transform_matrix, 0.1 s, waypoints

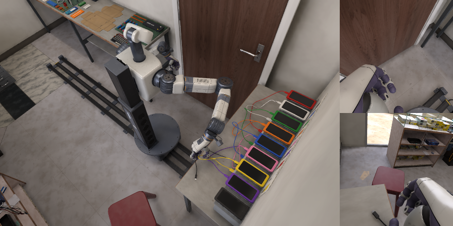R -102 -645 938, -21 -32 -92, -86 52 1, 13, tips 17 27 107, 18 66 108, 6 44 74, -10 40 66, -22 39 60. L 365 63 783, -51 -44 -74, -86 21 46, 14, tips 17 -26 106, 17 -67 108, 7 -43 74, -10 -40 66, -21 -39 60. Base. Camera -444 -924 2104, 31 45 -84, 72 -69 -10
right matrix: -0.474 -0.856 -0.206 -0.102 -0.794 0.517 -0.322 -0.645 0.382 0.011 -0.924 0.938; gripper: 0.013; thumb: 0.017 0.027 0.107; index: 0.018 0.066 0.108; middle: 0.006 0.044 0.074; ring: -0.010 0.040 0.066; little: -0.022 0.039 0.060
left matrix: 0.051 -0.861 -0.506 0.365 -0.873 0.207 -0.441 0.063 0.485 0.465 -0.741 0.783; gripper: 0.014; thumb: 0.017 -0.026 0.106; index: 0.017 -0.067 0.108; middle: 0.007 -0.043 0.074; ring: -0.010 -0.040 0.066; little: -0.021 -0.039 0.060
base: 0.000 0.000 0.000

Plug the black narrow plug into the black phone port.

right matrix: -0.578 -0.782 -0.236 -0.140 -0.727 0.624 -0.287 -0.646 0.371 0.006 -0.928 0.906; middle: 0.006 0.044 0.075; ring: -0.010 0.040 0.067; little: -0.021 0.039 0.060
left matrix: 0.053 -0.861 -0.505 0.365 -0.876 0.203 -0.438 0.063 0.480 0.466 -0.744 0.782; gripper: 0.015; thumb: 0.017 -0.025 0.107; middle: 0.007 -0.043 0.075; little: -0.021 -0.039 0.059
